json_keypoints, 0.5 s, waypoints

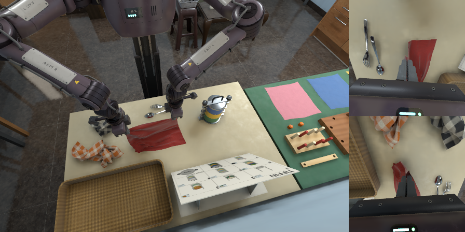R 456 -177 144, 0 11 -99, -100 0 0, 1. L 424 55 125, 0 -6 -100, 100 0 0, 2. Base. Camera 827 -47 844, -49 13 -86, 24 97 1
{"right": {"points": [456.4, -190.3, 263.4, 466.9, -177.4, 144.1, 445.8, -177.4, 144.1]}, "left": {"points": [423.5, 61.5, 244.9, 434.8, 54.6, 125.2, 412.9, 54.7, 125.1]}, "base": [0.0, 0.0, 0.000]}

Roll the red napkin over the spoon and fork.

{"right": {"points": [486.9, -192.1, 327.9, 497.1, -178.3, 208.7, 477.1, -178.3, 208.7]}, "left": {"points": [466.8, 64.6, 310.2, 477.6, 54.3, 190.7, 456.7, 54.3, 190.6]}, "base": [-0.6, 0.0, 0.000]}
